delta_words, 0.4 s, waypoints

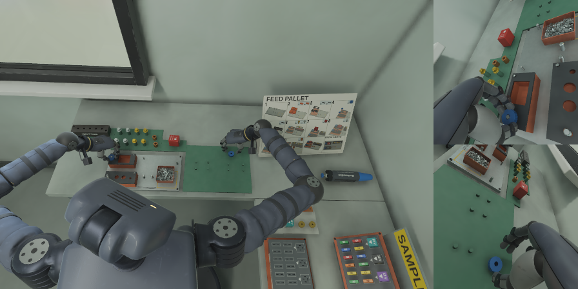R 115 1016 633, 0 100 0, -96 0 27, 41, tips 15 19 125, 24 75 126, 6 75 126, -10 40 66, -21 39 60. L -416 1000 577, -1 100 0, -77 -1 -64, 19, tips 16 -28 124, 25 -61 125, 5 -62 124, -10 -40 60, -21 -40 54. Camera 1062, 4 84 55, 100 -5 0

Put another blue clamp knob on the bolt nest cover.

R right 0 open 1t500500500i500500500m501500500r500500500l501500500 L right 1 away 1 cw 37 close 15t503471488i497514495m500513494r500499497l500499498
